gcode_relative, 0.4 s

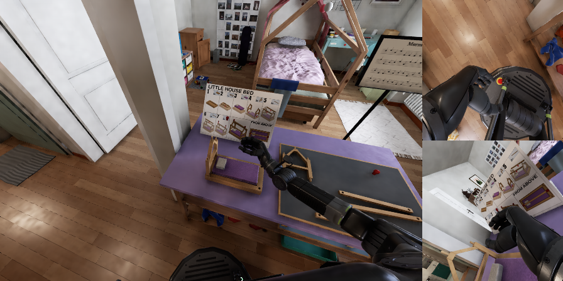R 520 -226 915, 48 87 4, 87 -48 3, 31, tips 12 24 124, 21 70 126, 4 70 125, -12 70 122, -28 72 109. L 67 257 511, -6 -76 -65, -43 -57 70, 60, tips 15 -9 124, 21 -84 126, 4 -84 125, -12 -85 122, -28 -87 109. Base. Head -8 46. Camera 68 -17 1437, 68 -9 -72, -14 -99 0

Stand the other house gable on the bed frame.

T1 G91 G1 X1.4 Y2.7 Z-0.1 A0.0 B0.0 C0.0 S30.7
T2 G91 G1 X0.8 Y1.6 Z-1.0 A-0.2 B0.1 C0.0 S60.4
M100 (base) 43.0 43.3 -10.9
